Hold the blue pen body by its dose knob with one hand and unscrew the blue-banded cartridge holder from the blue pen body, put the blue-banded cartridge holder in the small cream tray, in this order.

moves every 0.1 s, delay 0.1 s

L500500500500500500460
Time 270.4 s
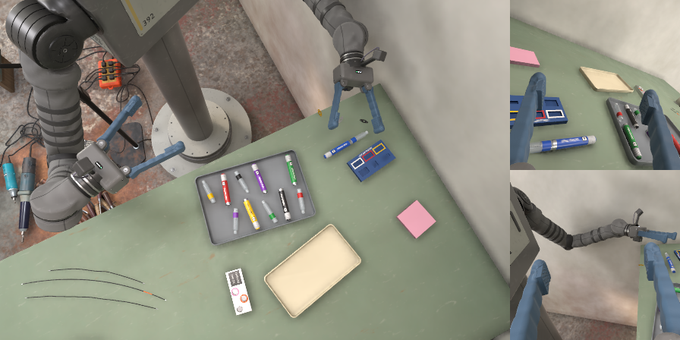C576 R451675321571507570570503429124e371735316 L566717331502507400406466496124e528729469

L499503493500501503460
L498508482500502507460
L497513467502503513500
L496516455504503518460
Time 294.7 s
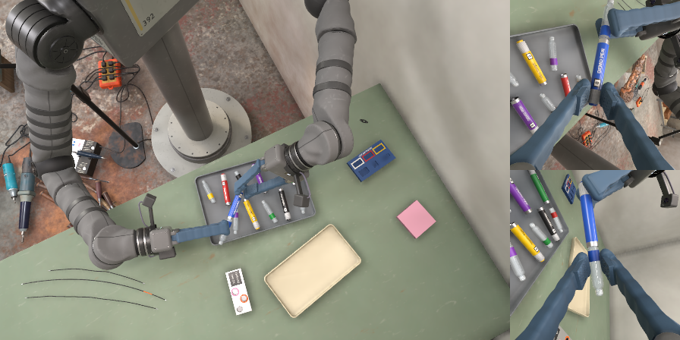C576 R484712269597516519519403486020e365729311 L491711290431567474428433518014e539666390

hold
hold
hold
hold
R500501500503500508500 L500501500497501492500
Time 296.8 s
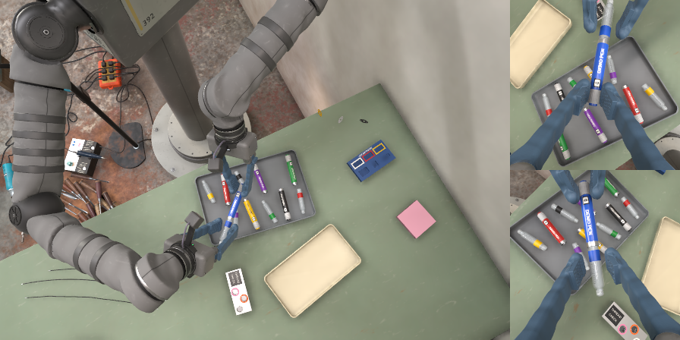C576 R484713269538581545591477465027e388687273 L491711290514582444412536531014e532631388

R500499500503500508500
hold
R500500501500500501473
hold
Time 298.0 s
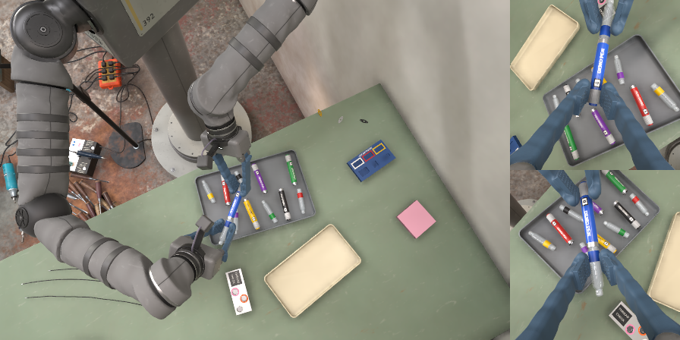C576 R484713269538581545591477465013e388688273 L491711290514582445413536532014e532631388

R500499499492502479500 L500500500507498522500
R500499499492501478500 L500500500507497522500
R500499500492501478500e466527519 L500500500507498522500
R500500500492501478500 L501499500508498521500
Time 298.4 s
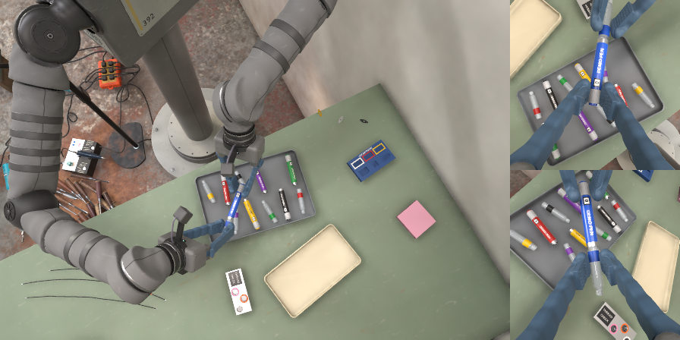C576 R484712269559572537581451467013e375696278 L491711290492588453406509532014e538640392

R500500500493501478500 L501500500508498521500
R500500500493501478500 L501500499508497522500
R500500500492501478500 L501500500507497522500
R500500500492501478500 L501500499507498522500
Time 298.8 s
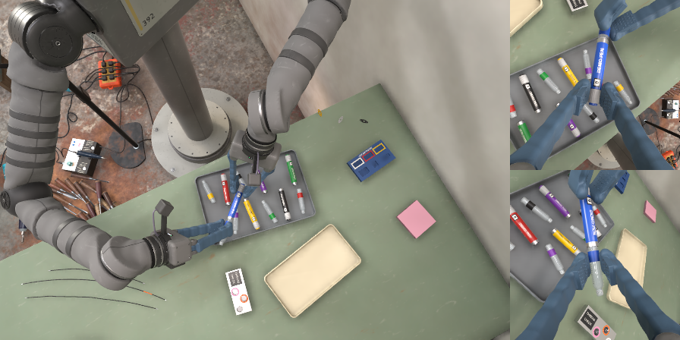C576 R484712269577557529564429472013e366706287 L491711290470587461407481530014e541649393

R499500500492501478500e487537534 L500500500507498521500
R499500500492501478500 L500500499508498521500
R499500500492501478500 L500500500508497522500
R499500500492501478500 L501500500508498522500
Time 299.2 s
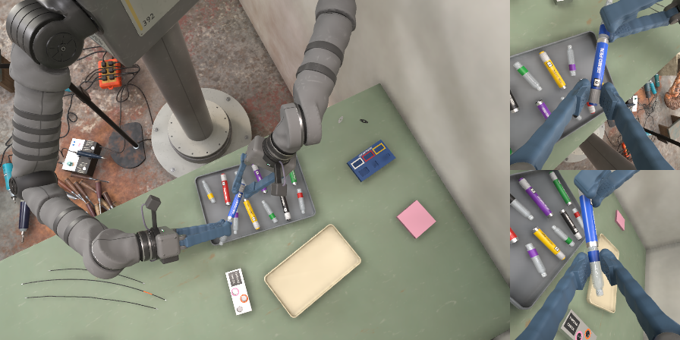C576 R484712269590538523542412478013e362718299 L491711290448580469415455525014e541658392

R500500499492501478500 L501500500508498522500
R499500498492502478500 L501500499508498522500
R499500497492502479500 L500500499507498520500
R498501497495501485500 L500500500505498514500
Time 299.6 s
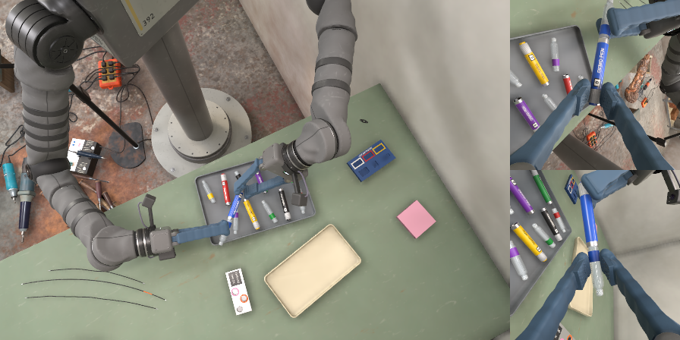C576 R484712268597518519521403486013e363727308 L491711290431568474428434519014e540664391

hold
hold
hold
hold
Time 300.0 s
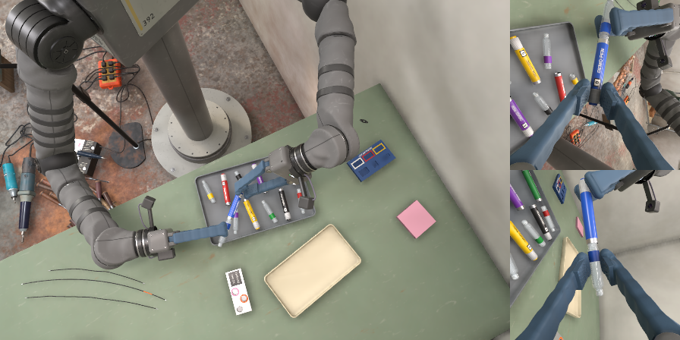C576 R483712268598509518511401489013e365732314 L491710290426562475434427516014e538668390

R499500496 L501500501
R497500492 L502500504
R495501485 L505500510501499500500
R495502480501501501500 L508500516501498500500
R500505478505503504500 L513503516504492498500
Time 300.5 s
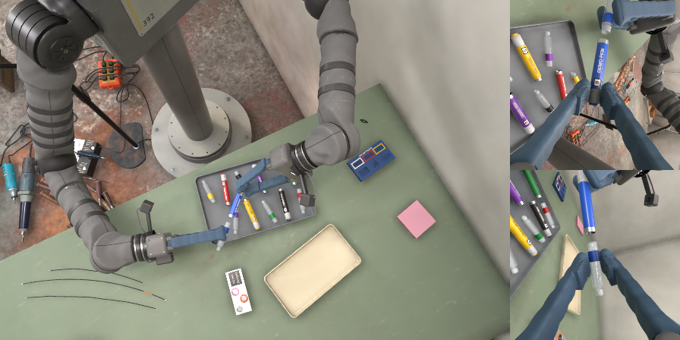C576 R482713265598509518511401489013e365731313 L492710292426563475433427515014e540668391

R508508478511506508500e507494487 L518507513507486495500
R515511482515508512500e509494487 L520509508509481494500
R518512485516509513500 L521510506509480493500
R520512488516509513500 L521509505509480492500
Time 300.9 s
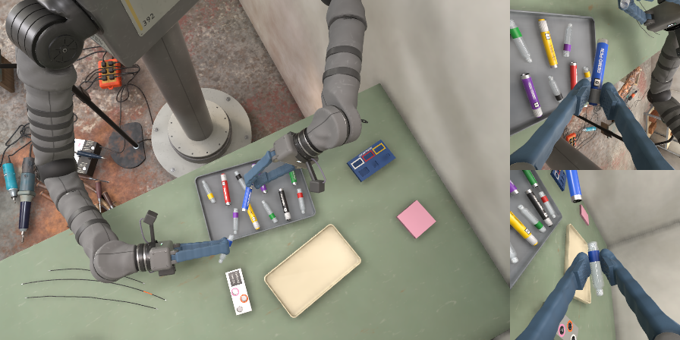C576 R486716257598518513521406473013e368728307 L499713296436569467428431495014e548666401

R520511490516509513500 L521509505509480492500
R521511490515510514500 L520510505509479492500
R522511491515510514500 L521510505508479492500
R523511491515510514500 L520510506508479492500
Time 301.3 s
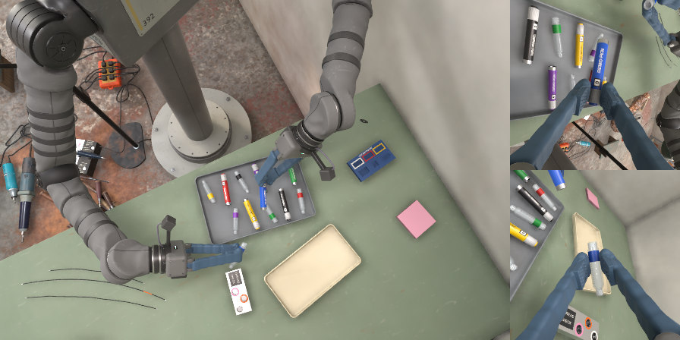C576 R492719254595530508530416455013e371726303 L505716298450578462426439473014e550662404

R523512491515511513500 L521509506508479491500
R523511491514511513500e524492484 L520509507509479491500
R524511492514512513500e527492485 L520508507509479491500
R525510493514512514500e530490484 L521509508508479492500
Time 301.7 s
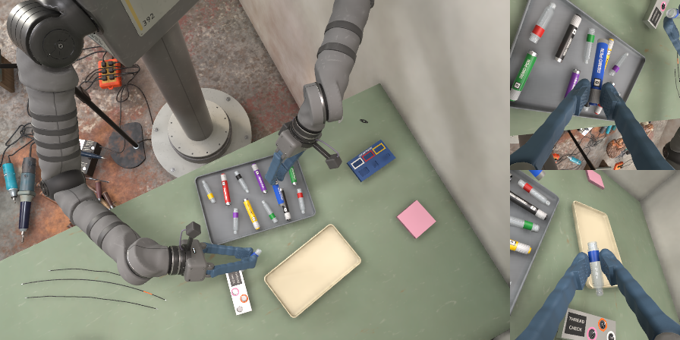C576 R500723251590543503535430438013e377722297 L512720300468586460430450449014e552656407

R525510493514512514500 L521509508508479492500
R525510494513512513500 L521509509508479492500
R526510494513513513500 L521508508508479491500
R527510494513513513500 L520508509508479491500
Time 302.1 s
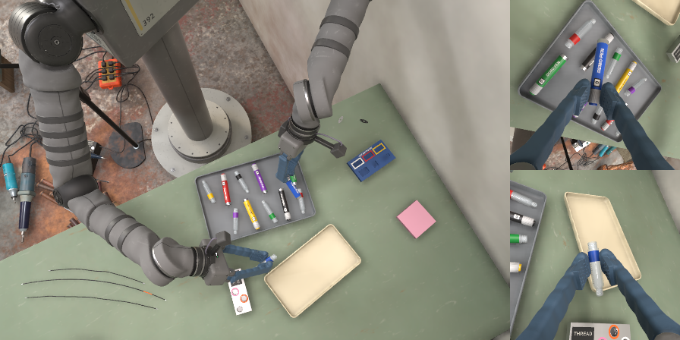C576 R510728248581559499535450421013e391718291 L521723303489592463443464426014e551647406

R528509494513513513500 L520508510507479491500
R528509495513514513500 L521508510507479491500
R529508496513514512500 L521508511507479491500
R529508497512515512500e540477490 L521507511507478491500
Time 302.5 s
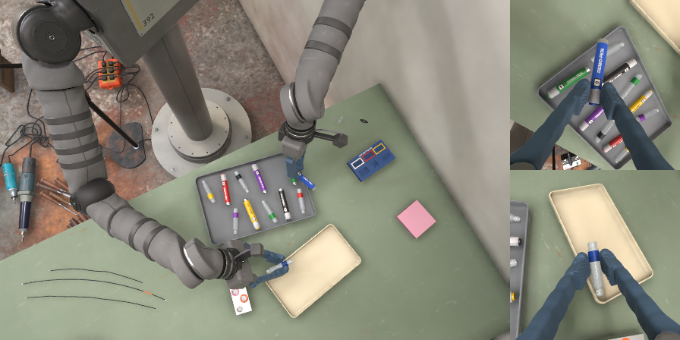C576 R520731246571571497527469409013e405712287 L528726306507595470460476412014e548642402

R530508497512515512500e540473490 L520507511507478491500
R530508497512515512500e540469490 L520507511507478491500
R531508497512515511500e543469494 L519507512507479491500
R531508497512515510500e545468498 L520507513506479491500
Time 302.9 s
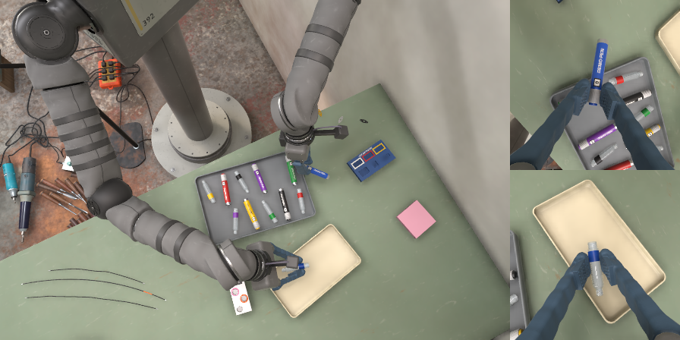C576 R529734246561579497516484402013e416705284 L534728310521596481480485403014e544639399

R531509498511515510500e545469502 L520507513506479491500
R524514499509513508500e537475504 L520507513506478492500
R517518500506510505500e526484504 L519507513506478492500
R508516500e512493503 L519506514506478492500
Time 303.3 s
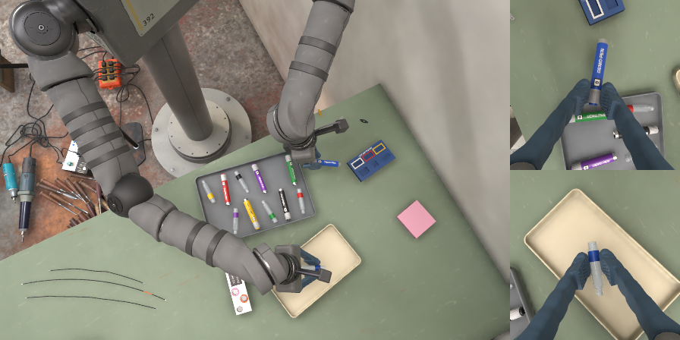C576 R540738245551586498499499400013e433693284 L542731315535594497508494401014e538638392

R504509500501502501500 L518506514506478492500
L519506515506478492500
L518507515506478492500
L518507515505478492500
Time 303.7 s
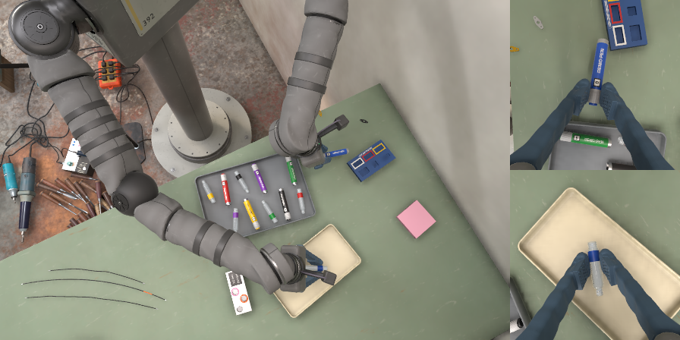C576 R541741245550587498497500400013e435692285 L548733320542590514533499406014e533640386

L517509514505479493500
L513516512504484494500
L509523508503489496500
L504520504
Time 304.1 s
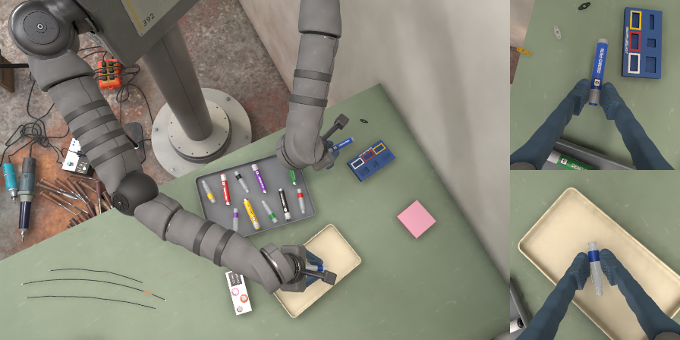C576 R541741245550587498497500400013e434692285 L553737324544586526551500414014e530644382

hold
hold
L500500500
hold
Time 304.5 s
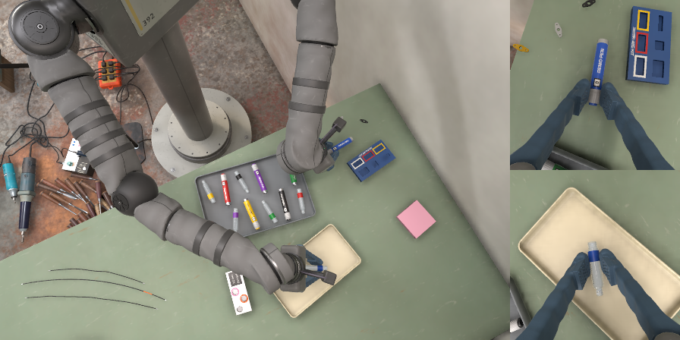C576 R541741245550587498497500400013e434692285 L553741324544585528554500416014e529648381

R500501500 L500501500
R500508500 L500509500
R500516500 L500517500
R500518500 L500519500e501517499
R500514500 L500515500e502516500
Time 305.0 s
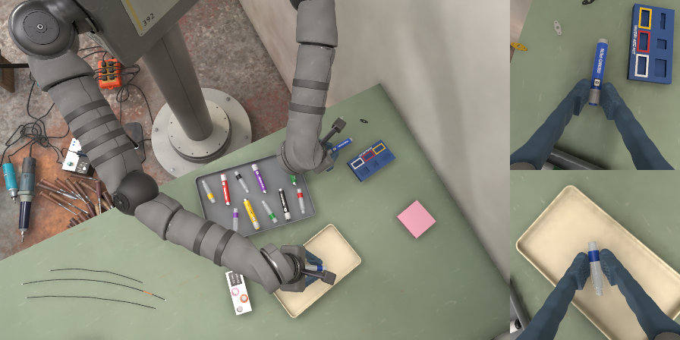C576 R541744245550587498497500400013e435694286 L553744324544585529554500416014e528652380

R500507500 L500509500
R500504500
hold
hold
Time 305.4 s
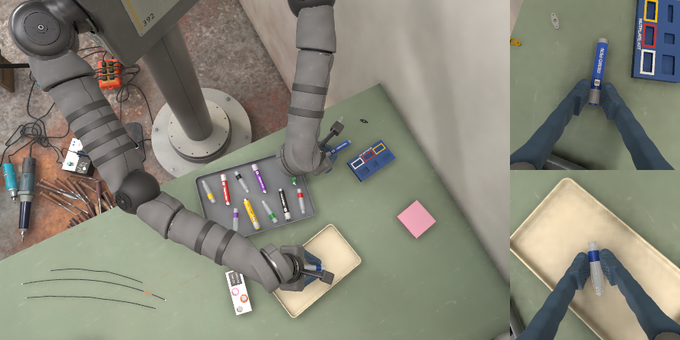C576 R541746245550587498497500400013e435694286 L553747324544585528554500416014e529654380

hold
R500500500500500500510
R500500500500500500509
hold
hold
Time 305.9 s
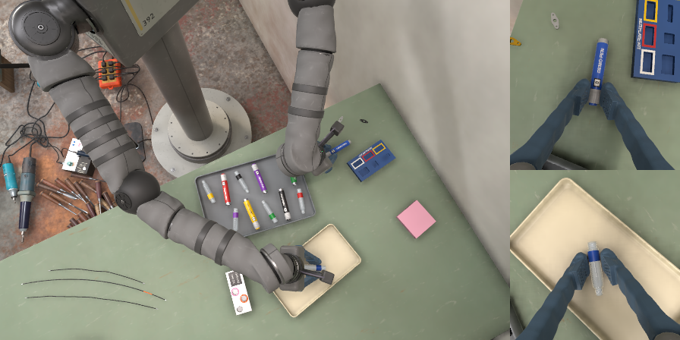C576 R541746245550587498497500400023e435694286 L553747324544585528554500416014e529654380

R500496500500500500503 L500501500500500500512
R500486500
R501473499499500499510
R502462498498500498500
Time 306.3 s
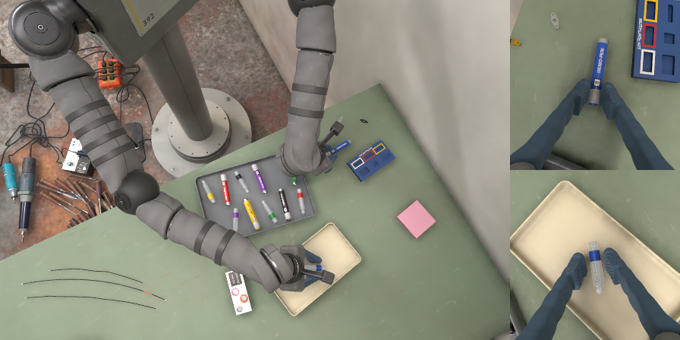C576 R541743245550587498497500400032e434693285 L553747324545585528554500416025e529654380

R504455497497500496518
R506452495495500493500
R507456494494500492522e489489490 L500495501
R508462494494500492500 L500486501
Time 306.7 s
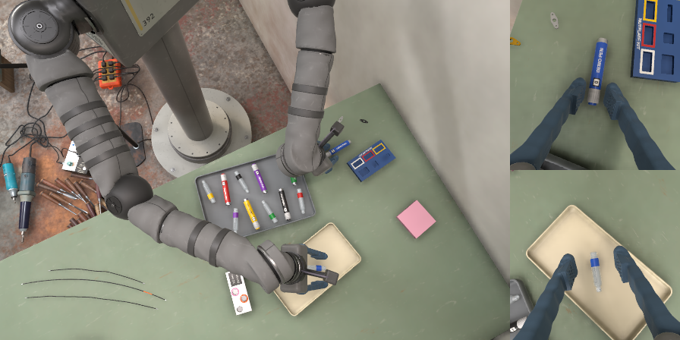C576 R542729244555584494497495400056e432690283 L553747324544585528554500416026e529654380

R506472496495500494500 L501473499499500499506
R504485498 L502463498498500499500
L503456495495500497524
L504453493493499496500
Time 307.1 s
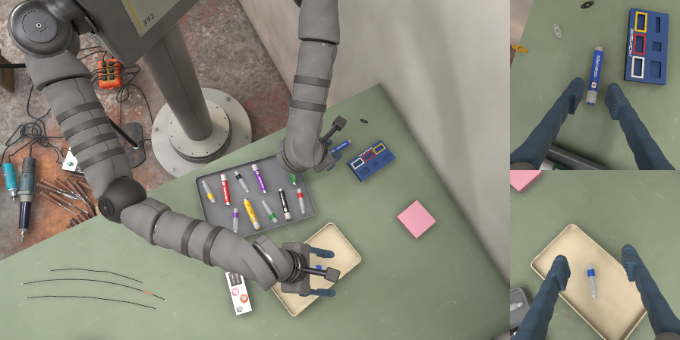C576 R544720242560580490496490401070e430687280 L554738324545585527553498416039e530649382

L505456492491499495521
L505462492492500495500
L504473494494500496500
hold
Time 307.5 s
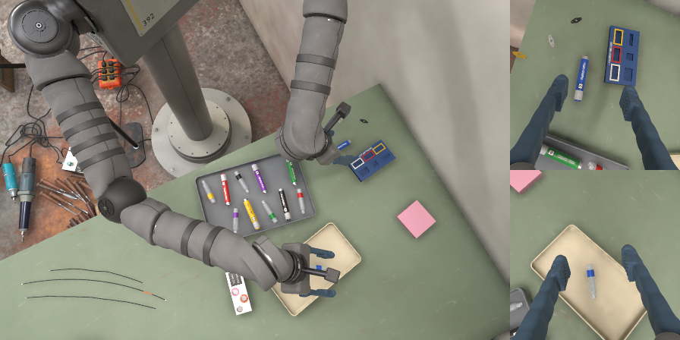C576 R544720242560579490496490401070e430687280 L555722321551584518553486417071e532636386

hold
hold
hold
L500500500
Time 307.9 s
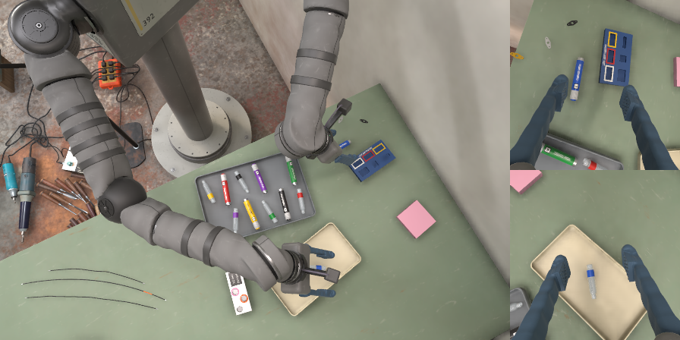C576 R544720242560579490496490401070e430687280 L556721321551584517553485417071e532635387

hold
hold
hold
hold
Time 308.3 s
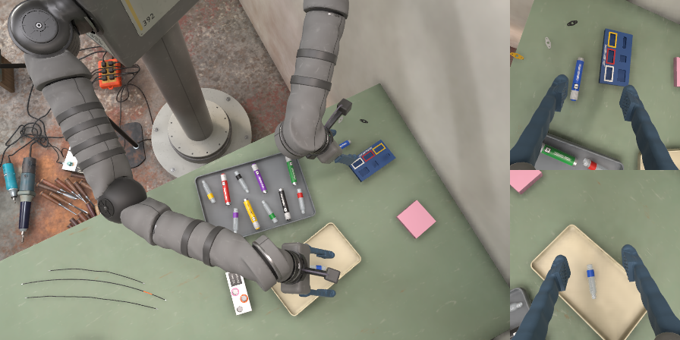C576 R544720242560579490496490401070e430687280 L556721321551584517553485417071e532635387

hold
hold
hold
hold
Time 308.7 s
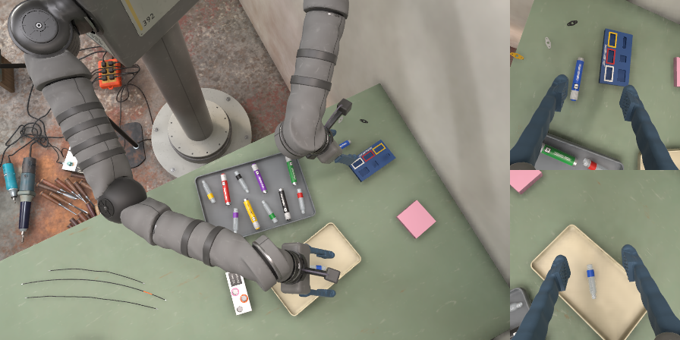C576 R544720242560579490496490401070e430687280 L556721321551584517553485417071e532635387

done
